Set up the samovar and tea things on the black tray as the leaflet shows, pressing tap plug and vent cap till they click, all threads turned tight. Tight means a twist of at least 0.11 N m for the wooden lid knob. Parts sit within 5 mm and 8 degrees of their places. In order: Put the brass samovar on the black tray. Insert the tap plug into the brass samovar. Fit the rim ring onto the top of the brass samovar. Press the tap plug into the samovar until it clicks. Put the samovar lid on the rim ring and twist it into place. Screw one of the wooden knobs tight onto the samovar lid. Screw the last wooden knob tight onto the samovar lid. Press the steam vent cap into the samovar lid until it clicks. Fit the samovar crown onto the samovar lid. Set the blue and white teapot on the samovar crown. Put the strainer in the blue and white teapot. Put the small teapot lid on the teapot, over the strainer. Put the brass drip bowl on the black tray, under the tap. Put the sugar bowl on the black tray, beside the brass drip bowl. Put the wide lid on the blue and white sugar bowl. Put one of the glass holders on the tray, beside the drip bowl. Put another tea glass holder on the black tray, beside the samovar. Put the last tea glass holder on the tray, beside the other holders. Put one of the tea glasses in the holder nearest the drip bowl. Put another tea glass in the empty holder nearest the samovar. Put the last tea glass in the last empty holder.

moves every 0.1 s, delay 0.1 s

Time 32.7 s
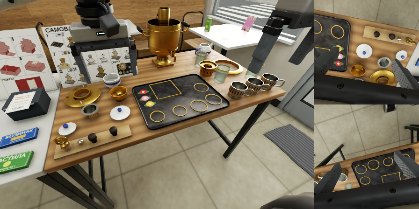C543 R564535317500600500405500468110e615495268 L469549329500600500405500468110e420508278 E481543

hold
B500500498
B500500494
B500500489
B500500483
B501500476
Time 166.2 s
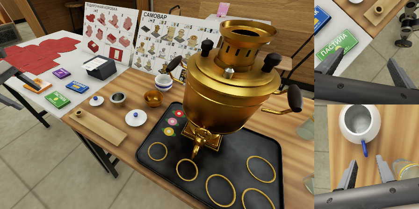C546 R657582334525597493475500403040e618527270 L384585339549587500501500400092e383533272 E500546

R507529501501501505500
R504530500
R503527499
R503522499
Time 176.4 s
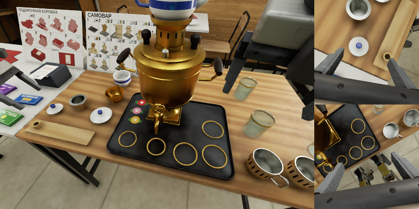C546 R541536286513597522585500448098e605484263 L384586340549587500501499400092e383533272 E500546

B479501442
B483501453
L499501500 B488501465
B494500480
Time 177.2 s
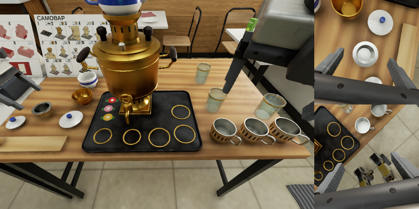C546 R541536286513597522585500448098e605483262 L384586339549587500501499400092e383533272 E500546

hold
hold
hold
L503510499500500499500
L506520499
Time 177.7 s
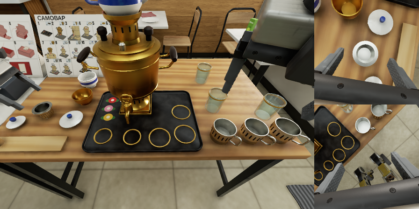C546 R541536287513597522585500448098e605483263 L384586339549587500501500400092e383533272 E500546

L507524500500500499500
L507521500
L506516500
L504511500501500500466
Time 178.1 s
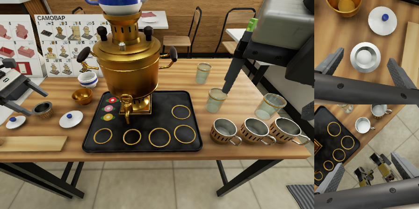C546 R541536287513597522585500448098e605483263 L387594339550587500501500400092e383536272 E500546

L502506500
hold
hold
L500499500
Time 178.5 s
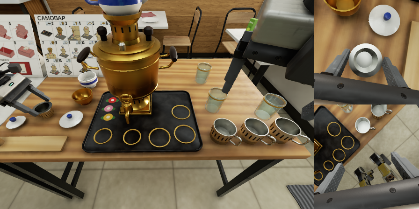C546 R541536287513597522585500448098e605483263 L388597339550587501501501400069e383538271 E500546

L500488500499499500500
L501473500
L504456501500498500500
L507445501500497500500
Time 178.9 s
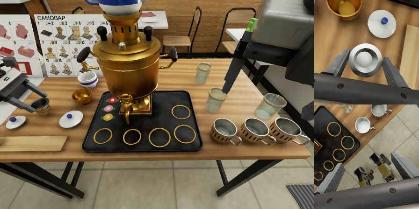C546 R541536287513597522585500448098e605483263 L388590339550587501502500400069e382536270 E500546

L512439502500496500500
L516439502500496499500
L520440502500496499500
L523441503500496500500
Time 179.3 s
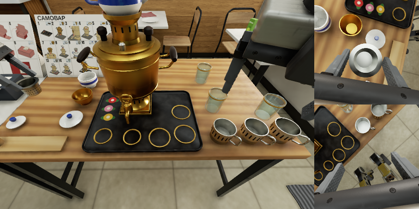C546 R541536287513597522585500448098e605483263 L393564340550587504508500400069e380528268 E500546

L527443503500496500500e505478506
L529444503500496500500e507477507
L531445503500496500500
L533446504500495499500
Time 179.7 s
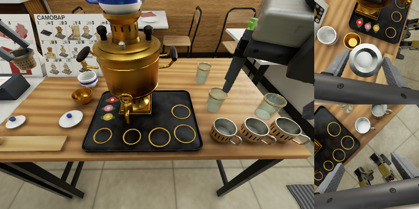C546 R541536287513597522585500448098e605484263 L405540341549587507514500401069e382519269 E500546

L535448504500495499500
L536448504500495500500
L538450504500494500500
L540452504500494500500
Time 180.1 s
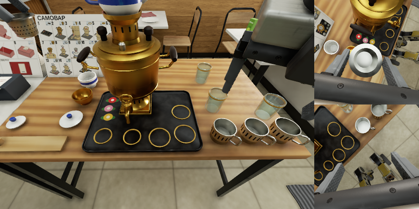C546 R541536287513597522585500448098e605483263 L420517343549587511522500402069e388509275 E500546

L542454505500493500500
L545456506500493500500
L547459508500493500500
L549463510501493500500
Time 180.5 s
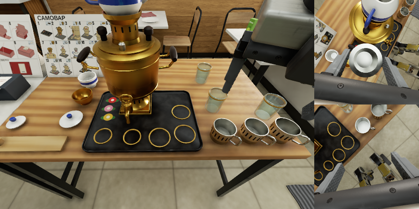C546 R541536287513597522585500448098e605483263 L438498345547587515532500405069e400498281 E500546

L552469512501492500500
L554476514500492500500
L556488516500491499500
L555498517501491499500
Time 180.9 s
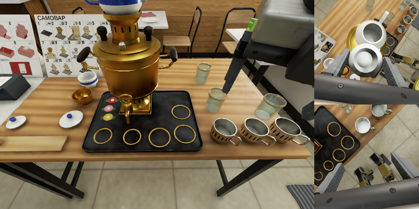C546 R541536287513597522585500448098e605483263 L461486350545587520542499409069e419487286 E500546

L544506514501493500500
L531508510500495500500
L516506506500497500500
hold
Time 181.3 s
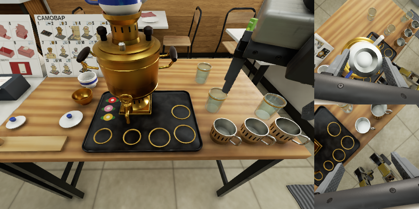C546 R541536287513597522585500448098e605483263 L478488356543587525551500414069e432485289 E500546

hold
hold
hold
L500508499e488502499
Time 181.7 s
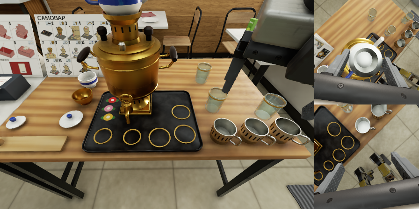C546 R541536287513597522585500448098e605483263 L478488356543587525551500414069e433485290 E500546

L501515499
L500518499500500500500
L500516500
L500516500
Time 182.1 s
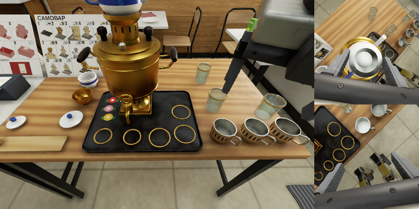C546 R541536287513597522585500448098e605483263 L478494356543587526551500414069e427488290 E500546

L500515500
L499514500
L500511500
L500508500
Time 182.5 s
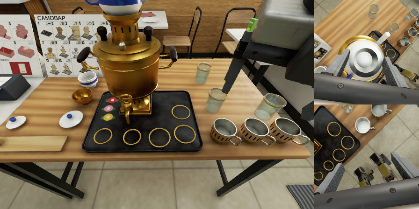C546 R541536287513597522585500448098e605483263 L478501356543587526551500414069e422491290 E500546

L500506500
hold
L500501500500499500519
hold
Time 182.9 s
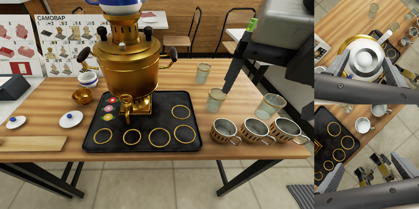C546 R541536287513597522585500448098e605483263 L478503356543587526551500414069e420493291 E500546

hold
hold
L498498499500501500500
L490493497500502500500
L480488495501503500500
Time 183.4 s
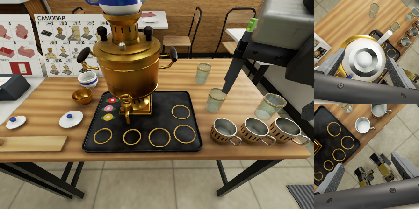C546 R541536287513597522585500448098e605483263 L478502356542587526552500414088e420493291 E500546

L467494492501505499500
L457504491500507499500
L448515491500508499500
L446522490500508498500
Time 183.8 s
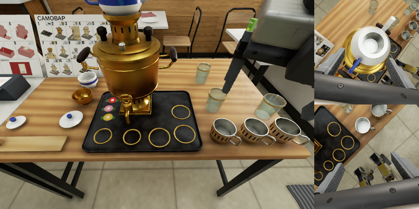C546 R541536287513597522585500448098e605483263 L465501353545586524545501411088e412494288 E500546

L445527489500508499500
L444529489500507499460
L445532488500506499460
L446534488500506500462e471520478
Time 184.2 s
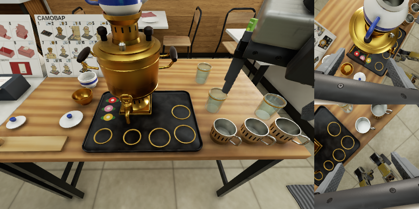C546 R541536287513597522585500448098e605484263 L442511348549585519535501406080e395504281 E500546

L447534488500506500500
L448535488500505500500
L448537488499504500500
L449538488499503501500
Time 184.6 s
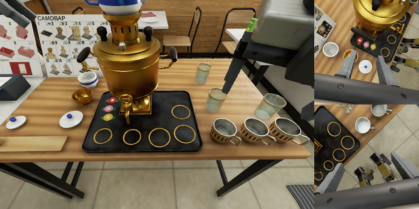C546 R541536287513597522585500448098e605484263 L419526343551585515527501404042e384513271 E500546

L449539488500503501500
L450540488500502501500
L451540487499501501500
L452541487499500502500
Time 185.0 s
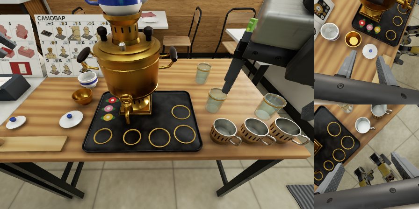C546 R541536287513597522585500448098e605484263 L397543338551585513523501403042e378521264 E500546

L452542487499499502500
L453544487500498502500
L455545487500497502500
L458547488500497502500
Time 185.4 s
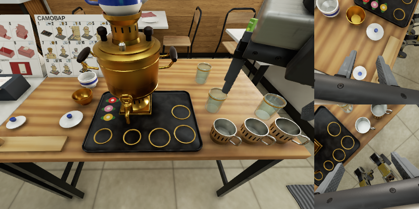C546 R541536287513597522585500448098e605484263 L377561332549586512524500403042e376526259 E500546

L464551490500497501500
L471552491
L484544495
L495533498500500500500
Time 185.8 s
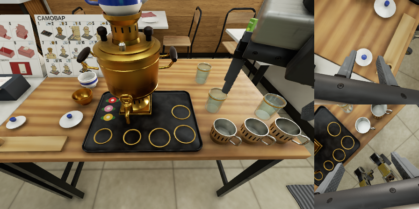C546 R541536287513597522585500448098e605484263 L361582327548587514528500404042e376532261 E500546

L501518500
hold
hold
hold
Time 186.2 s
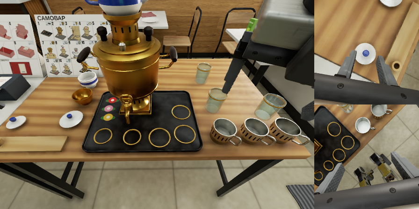C546 R541536287513597522585500448098e605483263 L360591327548586514528500404042e377535262 E500546

hold
L503510501
L506520501
L507523502
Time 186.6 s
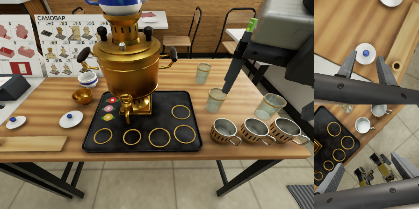C546 R541536287513597522585500448098e605483263 L360592327548587514528500404042e377536262 E500546

L506519502
L505515501
L504511501500501500460
L502505501500501500460
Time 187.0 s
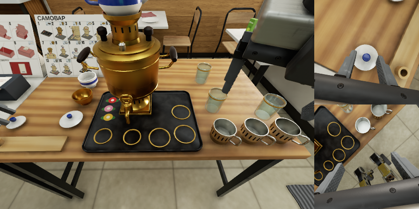C546 R541536287513597522585500448098e605483263 L363601327548587514528500404042e378539262 E500546

L501502501500500500472
hold
L500499500e499495500
L500487500
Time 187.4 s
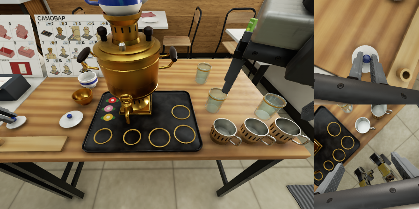C546 R541536287513597522585500448098e605484263 L364602328548586514527500404016e378540263 E500546

L501472500
L506456502
L511445504
L518440506500499500500
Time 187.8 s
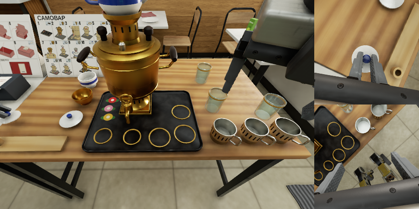C546 R541536287513597522585500448098e605483263 L365591328548587514527500404016e376534260 E500546

L523441508
L527443510500499499500
L531445511500498499500
L534447511
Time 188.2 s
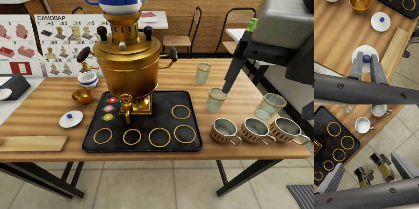C546 R541536287513597522585500448098e605483263 L374566331548587515529500404016e375527257 E500546

L536448512500498500500
L538450513500497500500
L539451512
L540452511500498499500e511478517
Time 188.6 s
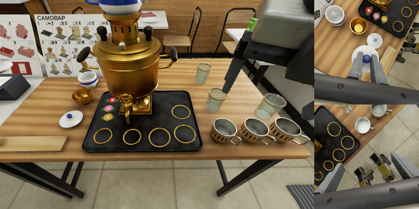C546 R541536287513597522585500448098e605483263 L389544337547587516532500405016e377521261 E500546

L542453512500497499500
L544454512500497500500
L544456511500497500500
L545457511500497500500
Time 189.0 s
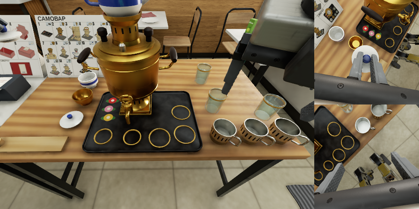C546 R541537287513597522585500448098e605484263 L407524341547587518536500407016e383513269 E500546

L547459511500497500500
L549460511500497500500
L550462510500496500500
L552465510501496499500
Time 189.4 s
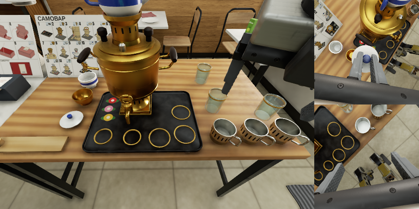C546 R541536287513597522585500448098e605484263 L426506346546587519540500408016e394502278 E500546

L554468510501496499500
L556473511500496500500
L558478511500496500500
L559486511501496500500
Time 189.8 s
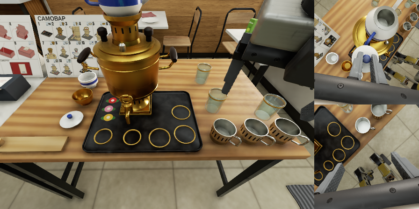C546 R541536287513597522585500448098e605484263 L449493350545587522545499411016e410492285 E500546

L558493510501496500500
L547499509500497500500
L534502506500498500500
L517503504
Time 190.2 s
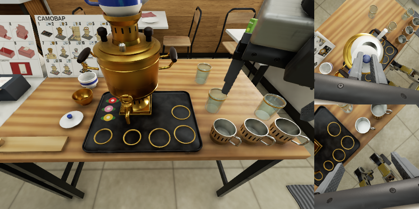C546 R541536287513597522585500448098e605484263 L473489355543587525550500413016e428487290 E500546

hold
L500500500
hold
L500501500
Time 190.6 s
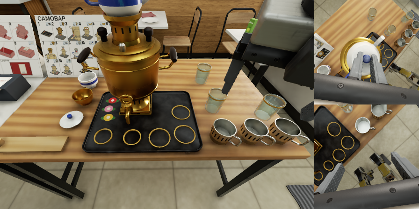C546 R541536287513597522585500448098e605484263 L477490355543587525551500414016e430487290 E500546

L500509500501499500500e489504498
L500517499
L499518499
L500515499
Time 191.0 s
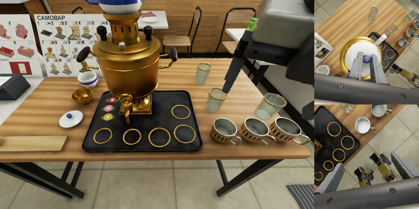C546 R541536287513597522585500448098e605483263 L477494355543587527552501414016e426488290 E500546

L501512500
L500508500
hold
hold
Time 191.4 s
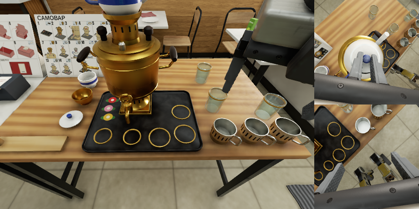C546 R541536287513597522585500448098e605483263 L477498355543586526552501414016e422491290 E500546

hold
hold
L500500500500500500518
hold
hold
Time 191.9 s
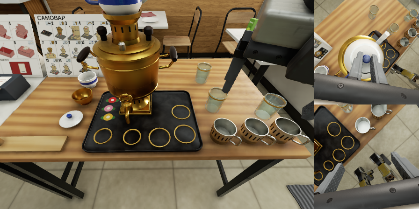C546 R541536287513597522585500448098e605483263 L477498355543586526552501414030e422491290 E500546

hold
L496496499500501499500
L488487497501501497500
L475487495502503496500
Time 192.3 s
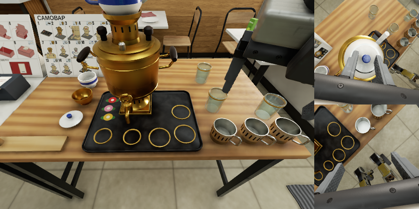C546 R541536287513597522585500448098e605483263 L477498355543586526551500414034e421491290 E500546

L461496494502506496500
L451511496502508496500
L449523497502509496500
L451533497501508497540
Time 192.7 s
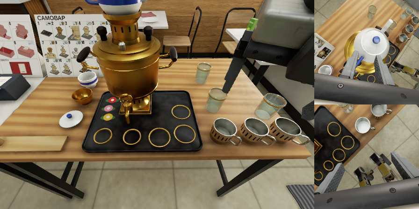C546 R541536287513597522585500448098e605483263 L462496353550583525545500411034e411495287 E500546

L454539498501506497540
L458544499501504496540
L461548500502503495536
L464550500502501495500
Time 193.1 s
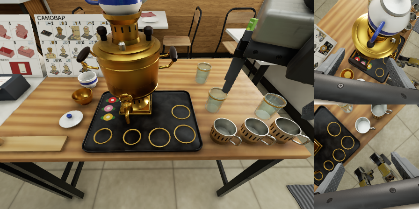C546 R541536287513597522585500448098e605483263 L442512352557579522536500407091e395508282 E500546

L466552500502500495500e474527477
L469553500502499494500e478527478
L471555500502498494500e481526477
L472556501502497493500
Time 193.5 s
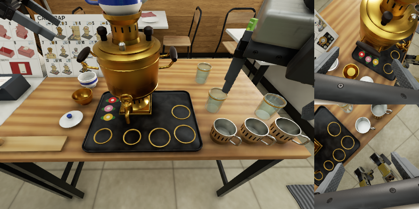C546 R541536287513597522585500448098e605483263 L428534352563574524536501407110e384521273 E500546

L474556501502496493500
L477558501502494493500
L480559502503493493500
L484559503504493494500
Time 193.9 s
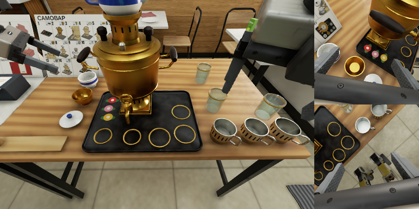C546 R541536287513597522585500448098e605483263 L417559353569566531541499409110e378531264 E500546

L489559505503493494500
L496552506502494495500
L504540507502496497500
L506523506
